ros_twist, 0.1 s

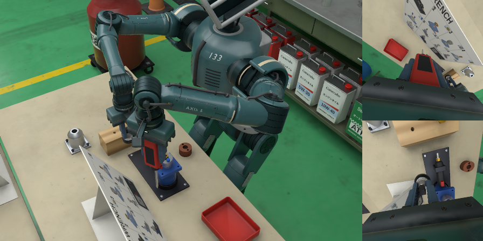R 439 14 185, 0 0 -100, -100 0 0, 19. L 488 299 373, -3 -1 -100, 49 -87 0, 42. Base. Camera 807 954 1163, -39 -62 -68, -85 53 -1

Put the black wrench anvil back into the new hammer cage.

right_twist: {linear: {x: -0.110, y: 0.196, z: 0.035}, angular: {x: 0.00, y: 0.00, z: 0.00}}
right_gripper: {position: 0.007}
left_twist: {linear: {x: 0.000, y: 0.000, z: 0.000}, angular: {x: 0.00, y: 0.00, z: 0.00}}
left_gripper: {position: 0.027}
cmd_vel: {linear: {x: 0.000, y: 0.000}, angular: {z: 0.00}}
